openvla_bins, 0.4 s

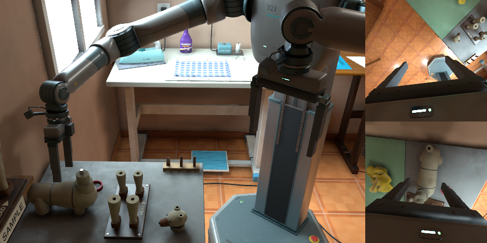R -387 159 1210, 1 96 29, 2 -29 96, 106. L 217 37 821, 0 85 53, -77 -33 54, 128. Base. Camera 920, 0 -85 -52

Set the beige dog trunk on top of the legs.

127 137 134 127 128 128 210 128 128 128 128 128 128 255 128 128 128
